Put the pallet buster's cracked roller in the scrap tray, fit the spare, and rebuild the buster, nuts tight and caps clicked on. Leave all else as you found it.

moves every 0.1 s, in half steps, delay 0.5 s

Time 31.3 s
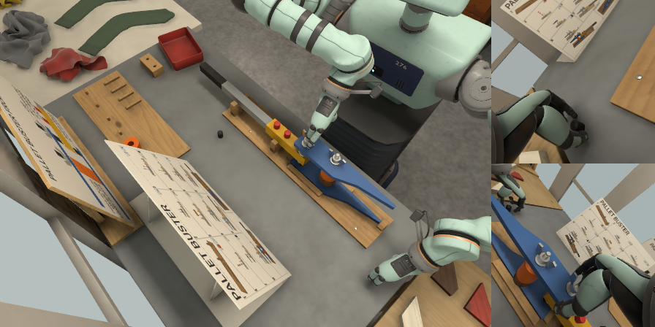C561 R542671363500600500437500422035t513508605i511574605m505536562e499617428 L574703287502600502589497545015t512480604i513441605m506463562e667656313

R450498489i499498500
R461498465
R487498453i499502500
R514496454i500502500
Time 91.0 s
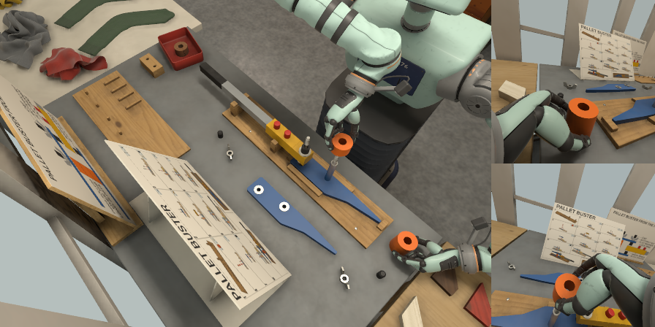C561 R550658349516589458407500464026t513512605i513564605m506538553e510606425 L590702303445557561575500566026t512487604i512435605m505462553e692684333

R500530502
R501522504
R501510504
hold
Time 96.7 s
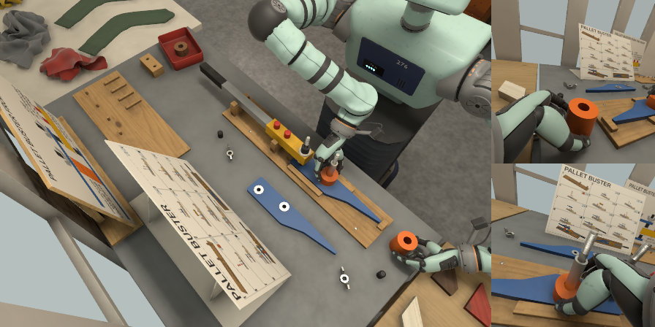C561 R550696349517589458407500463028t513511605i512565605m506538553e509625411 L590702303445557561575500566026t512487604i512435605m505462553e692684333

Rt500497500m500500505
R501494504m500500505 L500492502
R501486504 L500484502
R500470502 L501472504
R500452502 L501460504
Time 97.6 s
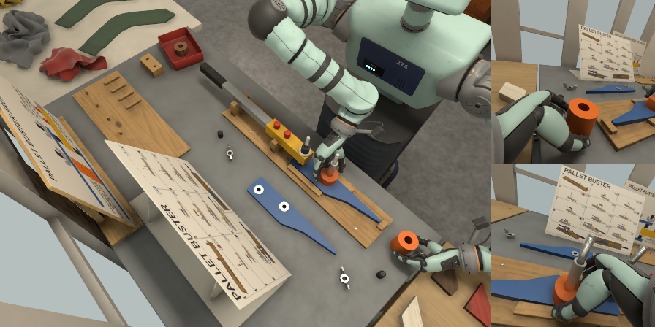C561 R550694349517589458407500463040t513503605i512575605m506537562e509624412 L590700303445557561575500566026t511487604i512435605m505462553e692684333

R500428502 L480408529
R501430504 L462426548
R497432507 L447446564t502486498
R491434509500498502500 L437460572
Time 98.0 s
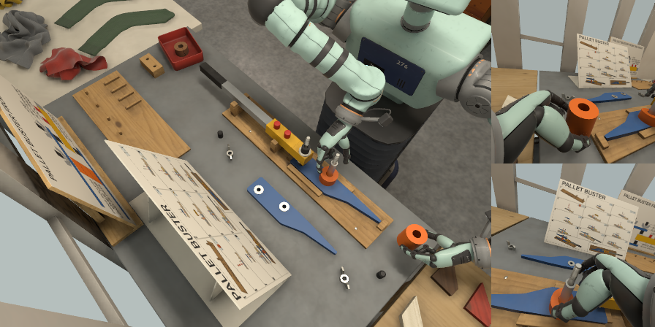C561 R550681349517589458407500463040t513503605i512575605m506537562e509617416 L590687303446558561575500566026t511487604i512435605m505462553e693677331

R475446520505494505500 L436468576
R451470539509486509500 L438472575
R431488554514480510500 L438470575
R422496562516480512500 L434470578
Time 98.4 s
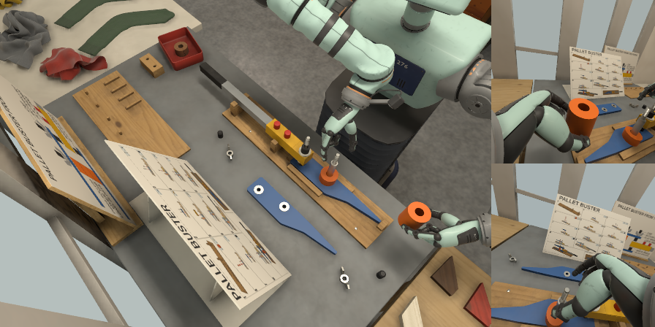C561 R550666349517589458407500463040t513503605i512575605m506537562e510610422 L584670310446558561575500566026t511487604i512435605m505462553e692664328

R422498562518480512500 L436472576
R422498562518478512500 L441474571
R422498562518478514500 L448480562
R422500564518478514500 L460492548
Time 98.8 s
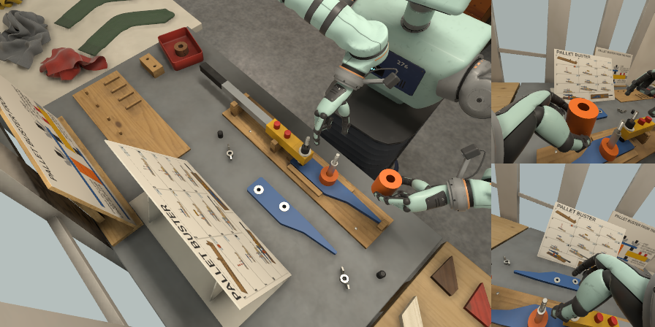C561 R542657355515592464410498456040t513503605i512575605m506537562e506605432 L570664326446558561575500566026t512487604i512435605m505462553e685649323

R422500564516478512500 L476506532
R424498561516478512500 L488520518
R429498557516480512500 L497528508
R440498549514484510500 L500530502
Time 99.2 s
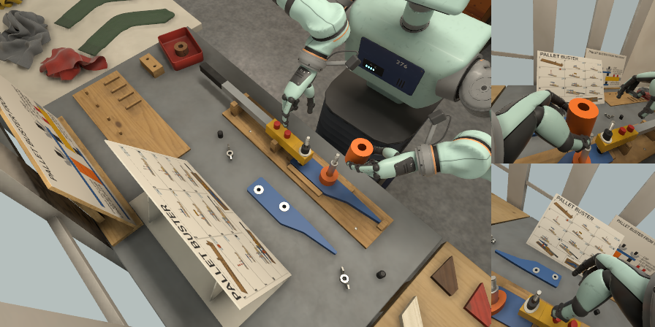C561 R522658371511597480420496439040t513503605i512575605m506537562e495608456 L555658343446557561575500566026t512487604i512435605m505462553e666652313

R455498539511488508500 L502532500
R469498525509492507500 L502536502
R484496514505496505500 L502534502
R495496507502498502500 L502526500
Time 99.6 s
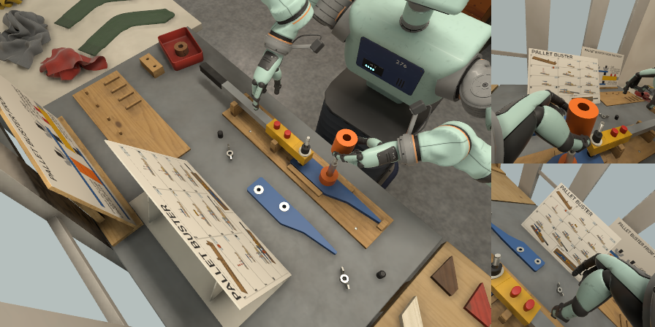C561 R506658383505600492431498428040t513503605i512575605m506537562e492613471 L551662348446557561575500566026t512487604i512435605m505462553e660655311

L502518502
hold
hold
hold
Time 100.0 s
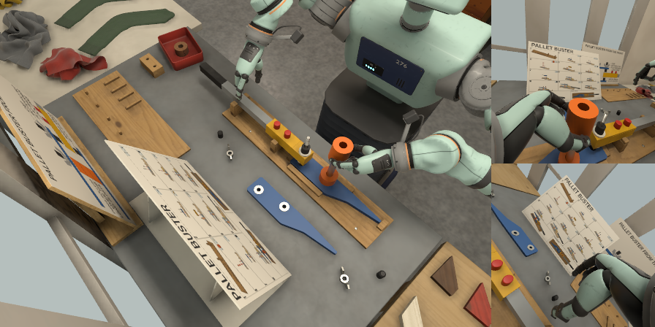C561 R497658390500600499437499422040t513503605i512575605m506537562e491617481 L551670348445557561575501566026t512487604i512435605m505462553e661660311

hold
hold
R502498500 L502498500
hold
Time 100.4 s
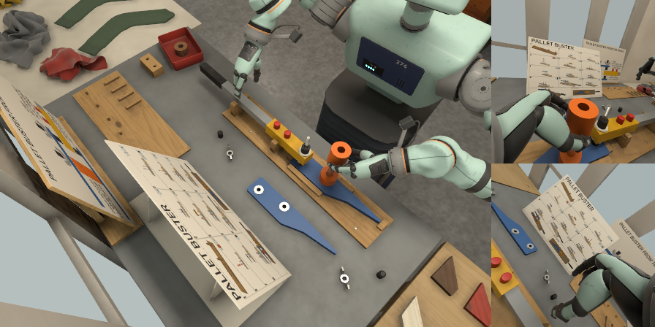C561 R497658391500600500438500422040t513503605i512575605m506537562e491617482 L551673348446557561575500566026t512487604i512435605m505462553e661663312

hold
L500498502
L498502502
L498504502
R502496502 L498504502
hold
L500498500
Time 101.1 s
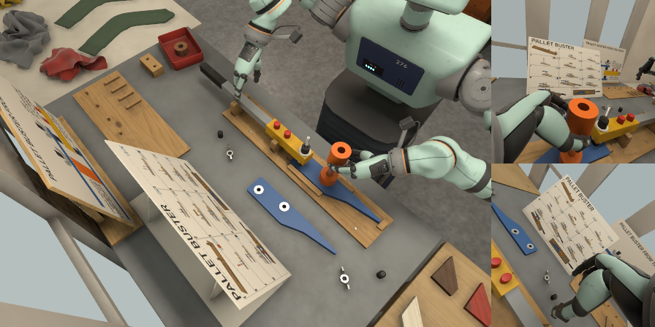C561 R497658390500600500438500422040t513503605i512575605m506537562e491617482 L551673347446557561575500566026t512487604i512435605m505462553e662663312

L502498500
hold
L502498502
L502498502
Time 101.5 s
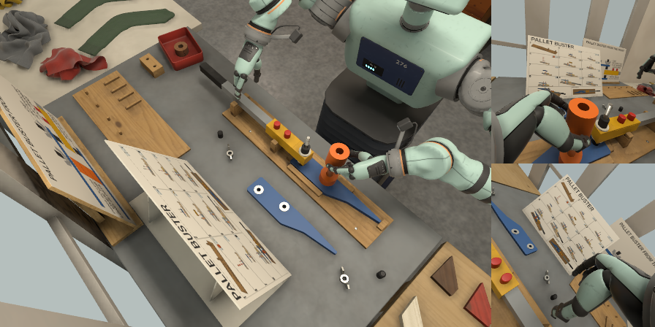C561 R497658390500600500438500422040t513503605i512575605m506537562e491617482 L551675348446557561575500566026t512487604i512435605m505462553e661665312

L503498504
hold
L503498504
L501498504
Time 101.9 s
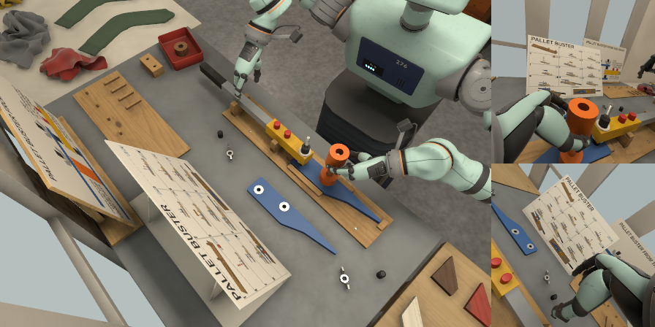C561 R497658391500600500438500422040t513503605i512575605m506537562e491617482 L551675347446557561575500566026t512487604i512435605m505462553e661665312

hold
hold
L500498500
hold
hold
